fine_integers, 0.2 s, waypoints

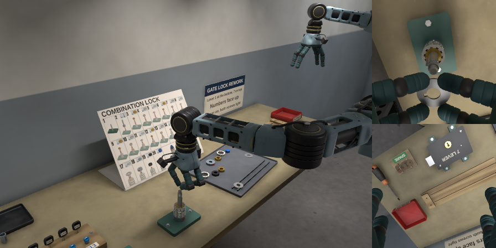R 471 -197 379, 0 0 -100, 44 90 0, 112, tips 19 -66 131, 19 66 131, -19 66 131, -19 -66 131. L 417 605 117, 0 -1 -100, 98 -19 0, 6, tips 18 11 108, 19 -12 109, -19 -12 109, -19 12 109. Base. Camera -143 1153 660, 66 -64 -39, -69 -72 2
47136,-19747,37867,-7176,-30574,51,11170,1856,-6586,13115,1857,6571,13121,-1857,6571,13121,-1857,-6571,13121,41655,60535,11738,24140,19992,-74,648,1848,1076,10848,1857,-1192,10864,-1857,-1246,10886,-1857,1168,10864,0,0,0

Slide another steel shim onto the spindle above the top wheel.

47115,-19760,37873,-7175,-30567,37,11170,1856,-6583,13116,1857,6567,13122,-1857,6567,13122,-1857,-6567,13122,41684,61298,11666,23975,20309,28,0,1846,741,10592,1857,-565,10484,-1857,-620,10505,-1857,533,10483,1,3,-1
